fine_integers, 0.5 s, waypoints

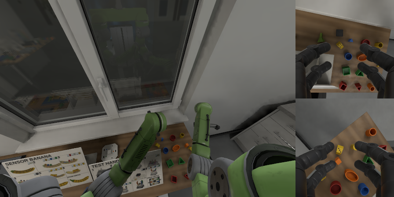R 345 -417 230, -33 -21 -92, -84 52 18, 32, tips 18 -24 147, 18 24 147, -18 25 146, -18 -24 147. L 390 -82 337, 34 -11 -94, 22 -96 19, 47, tips 19 32 147, 18 -31 147, -18 -31 147, -18 32 147. Base. Camera 107 -5 923, 69 -7 -72, -10 -100 0
34493,-41668,23032,13693,-23677,258,3246,1842,-2431,14663,1842,2415,14696,-1842,2452,14642,-1842,-2424,14696,39042,-8236,33737,29228,3762,4853,4662,1862,3159,14687,1842,-3102,14691,-1842,-3130,14670,-1842,3158,14672,0,0,0

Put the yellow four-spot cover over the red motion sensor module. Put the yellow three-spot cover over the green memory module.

34812,-41948,22784,13696,-23655,192,3234,1842,-2430,14668,1842,2408,14701,-1842,2444,14648,-1842,-2386,14628,39412,-8550,33590,29249,3763,4826,4637,1861,3158,14692,1842,-3135,14720,-1842,-3159,14699,-1842,3188,14701,38,-29,-2
